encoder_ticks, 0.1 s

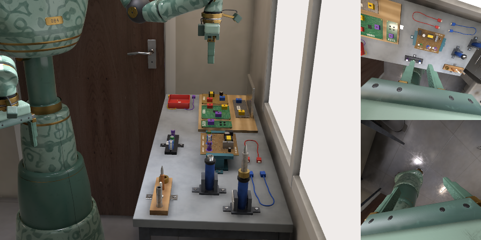R joints 22 43 -64 92 65 -80 69, 318 -261 1003, 0 0 -100, 0 -100 0, 110. L joints 27 12 14 81 59 -140 80, 453 389 1163, 0 0 -100, 66 -75 1, 33. Torso joints 681. Base. Camera 1349 -665 1501, -65 66 -38, 71 70 0
2303,2537,1324,3089,2786,1135,2838,110,2351,2180,2202,2967,2717,451,2959,33,681,0,0,2048

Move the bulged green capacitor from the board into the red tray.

2302,2534,1324,3083,2784,1140,2834,110,2347,2183,2198,2964,2713,463,2953,33,681,0,0,2048
